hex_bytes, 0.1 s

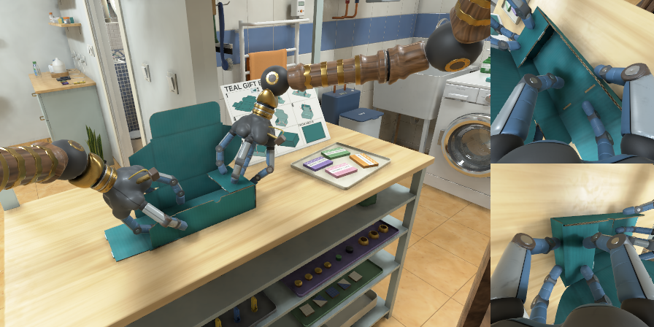R -39 436 808, -40 88 -26, -90 -34 26, 67, tips 0 -45 179, 43 -2 179, -2 42 178, -45 0 179. L -214 470 687, 57 73 38, 54 1 -84, 144, tips 0 69 179, 35 0 179, 0 -95 181, -43 1 179. Base. Camera 1377, -2 44 90, 100 4 0

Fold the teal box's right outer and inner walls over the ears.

8037FC82589C765803A6880080080080C80C7FE80E8047FE8008008008028057FD80080080056D800800800800800800800800800800800800800800800
